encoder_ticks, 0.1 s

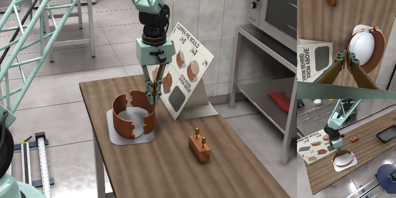R joints 50 49 95 2 36 137, 572 -641 104, 2 0 -100, 14 99 1, 3. Torso joints 232. Base. Camera -766 -81 908, 81 -33 -49, -38 -93 0
2619,2604,3124,2067,2457,3605,3,232,0,0,2048

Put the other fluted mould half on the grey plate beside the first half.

2619,2597,3145,2067,2448,3643,0,232,0,0,2048
